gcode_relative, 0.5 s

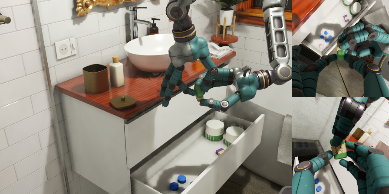R 605 225 525, 67 72 -18, 69 -51 52, 49, tips 0 -40 231, 37 29 234, 0 37 234, -37 7 232. L 601 276 569, -12 -27 -96, -69 -67 27, 21, tips 0 27 231, 37 -145 221, 0 -23 234, -37 -144 222. Camera -1 1294 1104, 59 -68 -44, -76 -65 -3

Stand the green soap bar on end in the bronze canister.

T1 G91 G1 X0.0 Y0.0 Z0.0 A0.0 B0.0 C0.0 S52.0
T1 M100 (thumb) 0.0 -10.9 2.4
T1 M100 (index) 0.0 7.7 1.8
T1 M100 (middle) 0.0 9.8 2.0
T1 M100 (ring) 0.0 2.2 0.0
T2 G91 G1 X0.0 Y0.0 Z0.0 A0.0 B0.0 C0.0 S6.9
T2 M100 (index) 0.0 16.1 8.3
T2 M100 (ring) 0.0 12.4 6.9
